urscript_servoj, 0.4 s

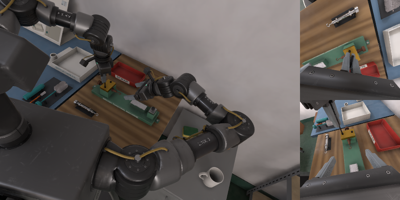R joints 80 55 -79 119 -45 5 -99, 506 -150 127, 21 74 -64, 96 -28 0, 92. L joints 115 -2 -112 87 -69 26 -55, 520 3 141, 0 1 -100, 81 59 0, 5. Torso joints 648. Base. Camera -79 -260 790, 64 2 -76, 21 -96 16
servoj([1.3877, 0.9563, -1.3866, 2.0847, -0.7910, 0.0795, -1.7364]) # right
rq_move(41) # right
servoj([2.0080, -0.0421, -1.9566, 1.5139, -1.1966, 0.4563, -0.9525]) # left
rq_move(244) # left
set_torso([0.648])
set_base([0.000, 0.000, 0.0000])

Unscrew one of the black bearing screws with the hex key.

servoj([1.3898, 0.9558, -1.3860, 2.0844, -0.7925, 0.0809, -1.7347]) # right
servoj([1.9864, -0.0385, -1.9162, 1.5033, -1.2296, 0.4432, 0.0517]) # left
rq_move(255) # left
set_torso([0.647])
set_base([0.000, 0.000, 0.0005])
